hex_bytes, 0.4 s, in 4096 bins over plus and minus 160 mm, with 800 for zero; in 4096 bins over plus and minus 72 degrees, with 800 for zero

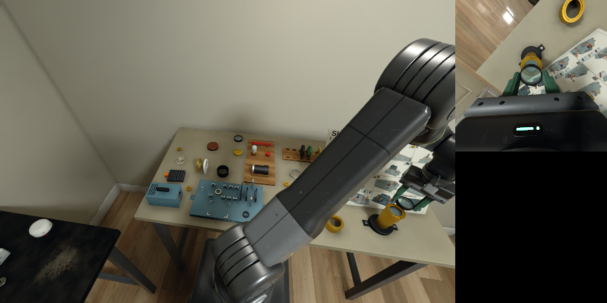R 577 582 356, 0 100 -1, -71 0 70, 46. Base. Camera 751, 0 70 71, 100 0 0

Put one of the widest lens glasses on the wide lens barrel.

7F87FC8828067FB7FFAA8800800800
